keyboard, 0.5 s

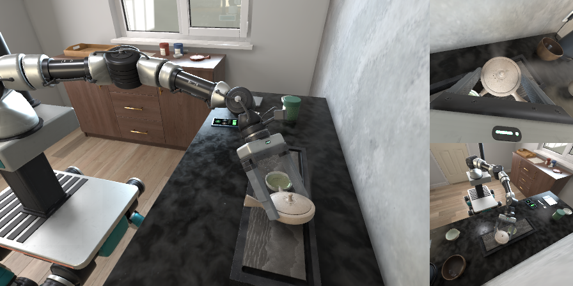R 170 432 378, 39 65 -65, -76 -17 -62, 112. Camera 525, -1 56 83, 100 1 0

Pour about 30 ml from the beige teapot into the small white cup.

> x10
